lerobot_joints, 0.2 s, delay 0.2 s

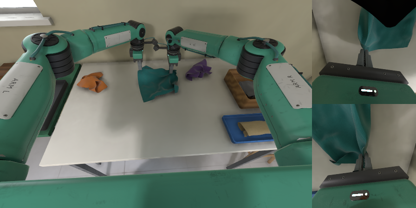R joints 89 15 -102 54 -84 79 -52, 766 -126 59, 1 1 -100, 100 1 1, 6. L joints 92 6 -107 47 103 -79 -52, 770 58 87, 0 -1 -100, -100 2 -1, 2. Torso joints 570. Head -3 53. Camera 130 -4 573, 60 -3 -80, -5 -100 0
{"right_j1.pos": 88.6, "right_j2.pos": 15.3, "right_j3.pos": -101.7, "right_j4.pos": 53.9, "right_j5.pos": -84.2, "right_j6.pos": 78.6, "right_j7.pos": -52.2, "right_grip.pos": 6, "left_j1.pos": 92.4, "left_j2.pos": 6.4, "left_j3.pos": -106.6, "left_j4.pos": 47.3, "left_j5.pos": 102.9, "left_j6.pos": -79.0, "left_j7.pos": -51.9, "left_grip.pos": 2, "t1.pos": 570.2, "pan.pos": -2.8, "tilt.pos": 52.9}

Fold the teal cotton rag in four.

{"right_j1.pos": 86.4, "right_j2.pos": 9.3, "right_j3.pos": -101.2, "right_j4.pos": 40.4, "right_j5.pos": -85.8, "right_j6.pos": 74.5, "right_j7.pos": -58.9, "right_grip.pos": 5, "left_j1.pos": 87.6, "left_j2.pos": -1.2, "left_j3.pos": -105.5, "left_j4.pos": 28.1, "left_j5.pos": 101.8, "left_j6.pos": -78.8, "left_j7.pos": -62.5, "left_grip.pos": 3, "t1.pos": 570.2, "pan.pos": -2.8, "tilt.pos": 52.9}
